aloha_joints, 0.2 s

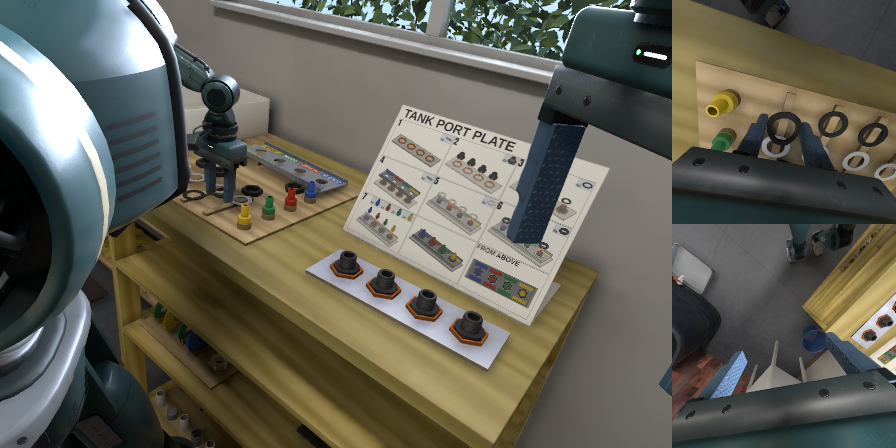R joints -17 132 36 106 -49 89 -144, 383 -290 1226, 0 0 -100, 0 100 0, 110. L joints 68 117 -99 129 78 -62 57, 196 472 914, 0 2 -100, -66 75 1, 45. Torso joints 450. Base. Camera 198 -449 1341, 24 85 -46, 97 -20 13
[1.179, 2.034, -1.722, 2.252, 1.360, -1.073, 0.988, 0.41, -0.305, 2.299, 0.621, 1.856, -0.855, 1.555, -2.521, 1.00, 0.450, 0.000, 0.000, 0.000]

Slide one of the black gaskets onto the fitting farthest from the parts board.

[1.207, 2.005, -1.616, 2.299, 1.415, -1.195, 1.049, 0.41, -0.309, 2.302, 0.622, 1.852, -0.854, 1.555, -2.522, 1.00, 0.450, 0.000, 0.000, 0.000]
